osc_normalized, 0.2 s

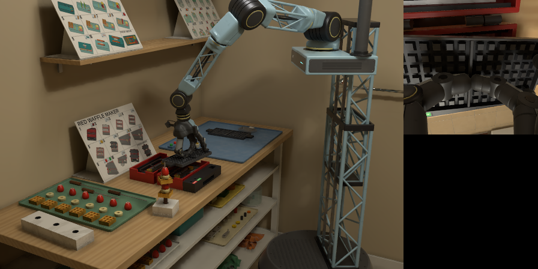R 678 188 104, -9 -12 -99, -56 -81 15, 0, tips 0 -11 159, 30 95 176, 0 8 162, -30 94 177. Camera 612 2224 825, 0 -96 -29, -100 0 0

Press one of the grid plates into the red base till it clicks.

[0.063, 0.132, -0.078, 0.008, 0.002, 0.113, 1.00, 0.000, 0.000, 0.000, 0.000, 0.000, 0.000, 0.000, 0.000, 0.000, 0.000, 0.000, 0.000]
